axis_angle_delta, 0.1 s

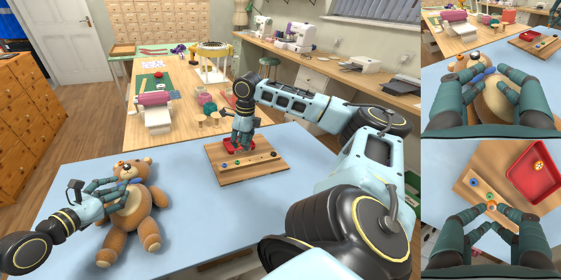R 381 -483 130, -5 -1 -100, 26 -96 0, 15, tips 19 -14 131, 19 17 132, -19 7 130, -19 -7 130. L 523 -86 117, 39 -85 -34, -91 -42 0, 19, tips 19 18 131, 19 -18 131, -19 -18 131, -19 19 131. Base. Head -44 39. Camera 114 -61 553, 55 -54 -64, -70 -72 0

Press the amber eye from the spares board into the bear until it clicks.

right position: 3.6 4.3 0.7; rotation: 0.03 -0.02 1.00 12.5; gripper: 0.0; thumb: 0.0 0.6 -0.2; index: 0.0 -0.9 -0.3; middle: 0.0 -0.2 -0.1; ring: 0.0 0.2 -0.1
left position: 0.0 0.0 0.0; gripper: 2.0; thumb: 0.0 0.0 0.0; index: 0.0 -0.1 0.0; middle: 0.0 -0.1 0.0; ring: 0.0 0.0 0.0
base: 0.0 0.0 0.0
